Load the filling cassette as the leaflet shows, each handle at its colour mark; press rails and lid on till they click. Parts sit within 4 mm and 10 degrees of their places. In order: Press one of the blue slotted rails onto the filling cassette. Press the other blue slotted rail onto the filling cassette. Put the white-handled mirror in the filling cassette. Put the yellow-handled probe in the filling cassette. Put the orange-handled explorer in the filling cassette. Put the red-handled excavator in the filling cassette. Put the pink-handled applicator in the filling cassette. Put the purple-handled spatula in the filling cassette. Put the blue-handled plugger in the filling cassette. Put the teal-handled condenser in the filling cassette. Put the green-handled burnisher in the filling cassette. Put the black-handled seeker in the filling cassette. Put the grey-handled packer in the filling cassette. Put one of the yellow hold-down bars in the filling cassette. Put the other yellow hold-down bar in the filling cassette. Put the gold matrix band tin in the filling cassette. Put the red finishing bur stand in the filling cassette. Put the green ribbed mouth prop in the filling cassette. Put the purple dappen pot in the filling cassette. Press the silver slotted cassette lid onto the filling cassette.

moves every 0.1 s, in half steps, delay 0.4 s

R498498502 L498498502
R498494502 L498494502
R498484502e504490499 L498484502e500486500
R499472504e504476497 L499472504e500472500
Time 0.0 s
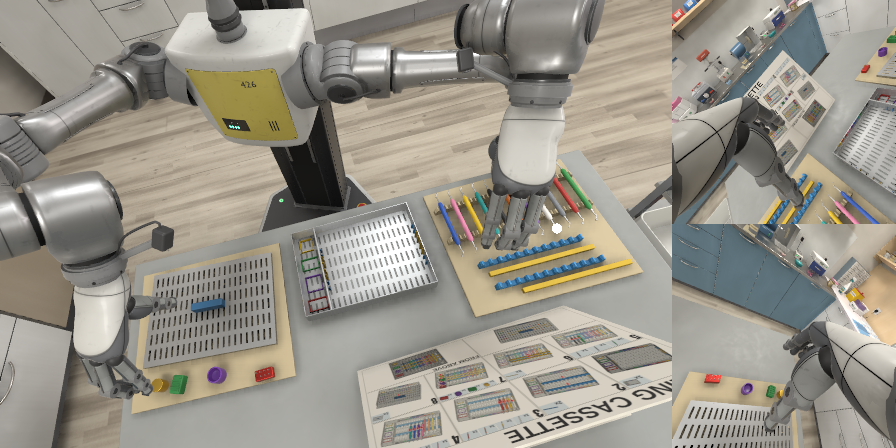C560 R415622272500600500483500402104t509490633i525612635m507613635r489613631e346587342 L541613318500600500517500598104t509510633i525388635m507387635r489387631e578620401

R497460505e502462498 L497460505e500460500
R497450505e504454499 L497450505e500452498
R498442502e508452501 L498440502e499444496
R498446502e508456499 L498444502e500448498
R498454502e506458499 L498454502e500454500
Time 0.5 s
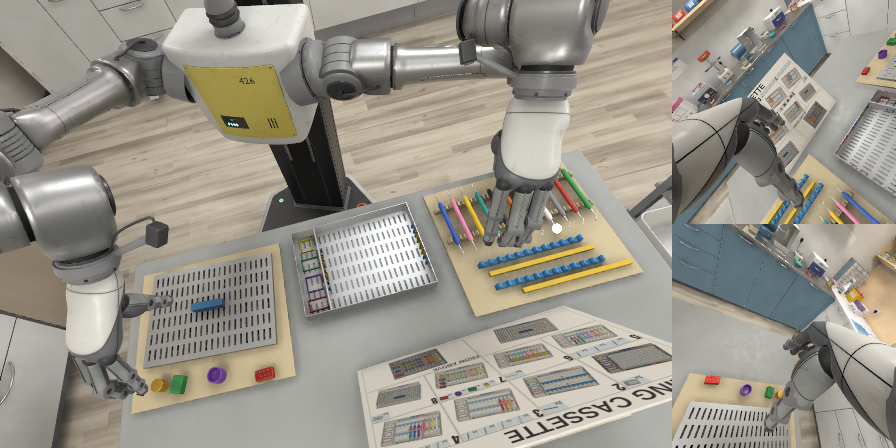C560 R415615272500600500483500402104t509490633i525612635m507613635r489613631e346582342 L541607318500600500517500598104t509510633i525388635m507387635r489387631e578615401

R498460502e504462497 L498460502e500460500
R498454502e504458497 L498454502e500456500
R499450504e504456499 L497450505e500452500
R497454505e504458499 L497454505e500454500
R497458505e504462497 L499456504e500458500
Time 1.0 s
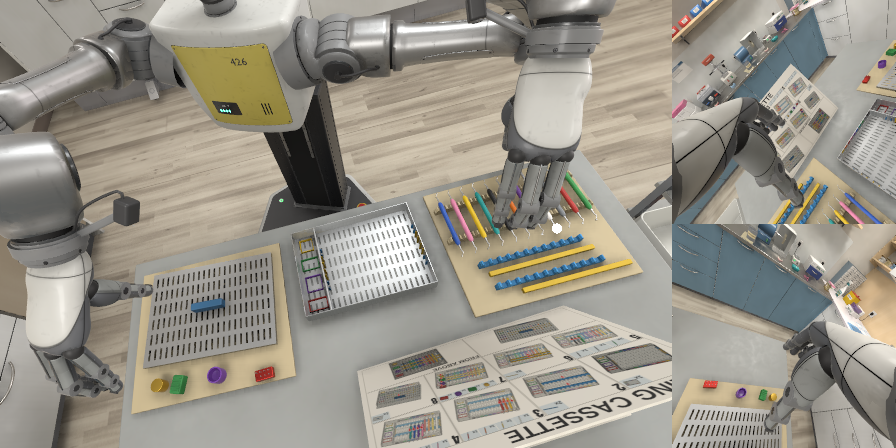C560 R416603271500600500483500402104t509490633i525612635m507613635r489613631e346570342 L541594318500600500517500598104t509510633i525388635m507387635r489387631e578602401

R498456502e504460497 L498456502e500456500
R498452502e506456497 L498452502e500452500
R498452502e506454499 L498452502e500452500
R499454504e504458499 L499452504e500454500
R499460504e504462497 L497460505e500458500
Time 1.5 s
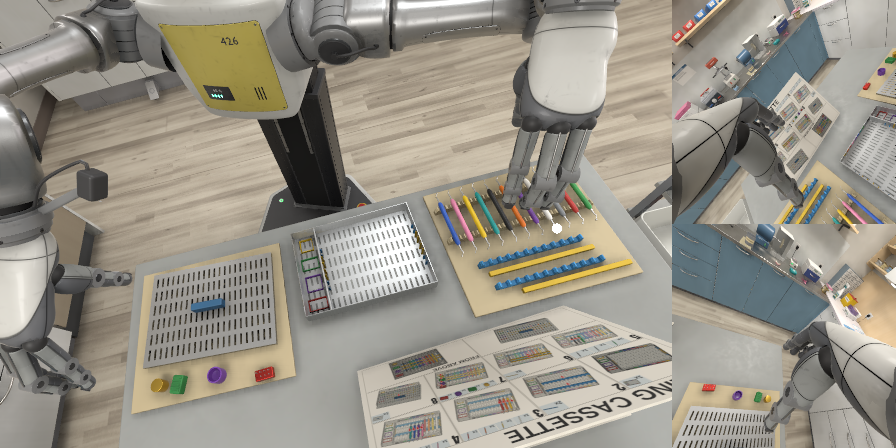C560 R415591271500600500483500402104t509490633i525612635m507613635r489613631e346559342 L541583318500600500517500598104t509510633i525388635m507387635r489387631e578591401

R496472503e501470496 L496472503e500468502
R496486503 L498486502e500482500
L498494502
hold
hold
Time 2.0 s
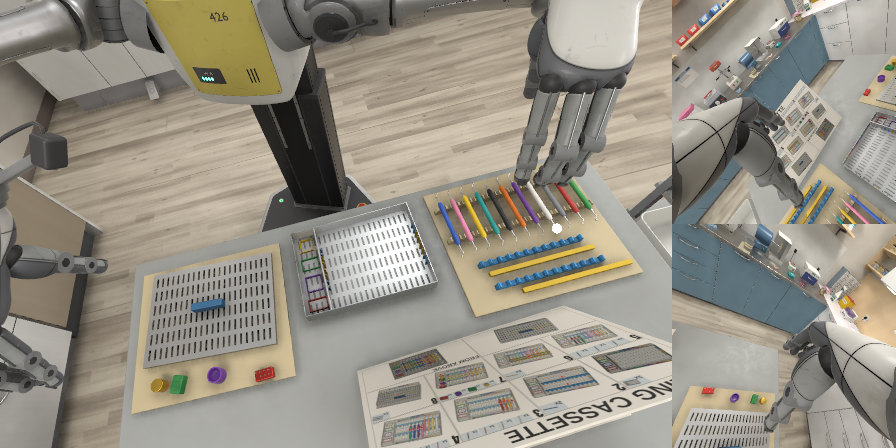C560 R415582272500600500483500402104t509490633i525612635m507613635r489613631e346548342 L541573318500600500517500598104t509510633i525388635m507387635r489387631e578580401

hold
hold
B498500507
B494501520
B489502537
B484502551
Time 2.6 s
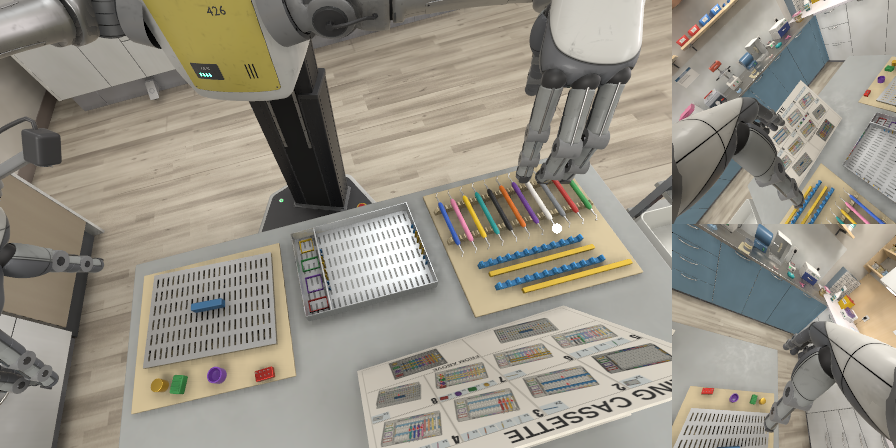C560 R415582272500600500483500402104t509490633i525612635m507613635r489613631e346547342 L541573318500600500517500598104t509510633i525388635m507387635r489387631e578580401

B480502562
B478503569
B478503571
B479503568
B481502561
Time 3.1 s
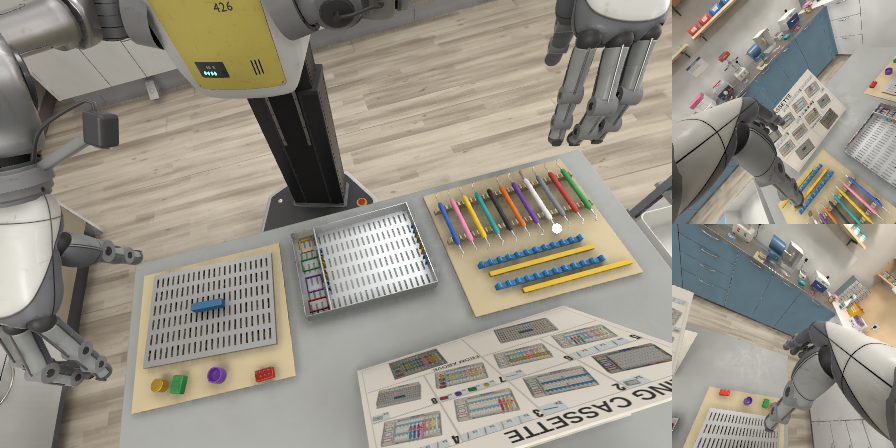C560 R442582278500600500497500400104t509490633i525612635m507613635r489613631e363547337 L560573341500600500503500600104t509510633i525388635m507387635r489387631e584580429

B485502549
B490501534
B495501518
hold
hold
